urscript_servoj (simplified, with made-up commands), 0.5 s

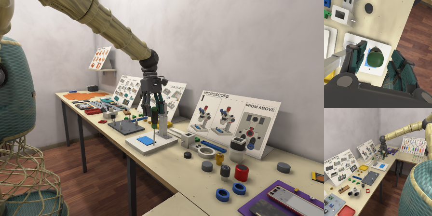R joints 140 48 29 104 -73 -70 -70, 730 -425 186, 5 -18 -98, -96 -29 1, 61. Torso joints 552. Base. Camera 461 -1110 393, 40 88 -25, 91 -41 2
servoj([2.4353, 0.8407, 0.5082, 1.8166, -1.2819, -1.2207, -1.2245])
rq_move(117)
set_torso([0.552])
set_base([0.000, 0.000, 0.0000])

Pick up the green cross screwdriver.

servoj([2.4098, 0.9086, 0.5580, 1.7550, -1.1407, -1.2377, -1.3449])
set_base([0.000, 0.000, 0.0001])
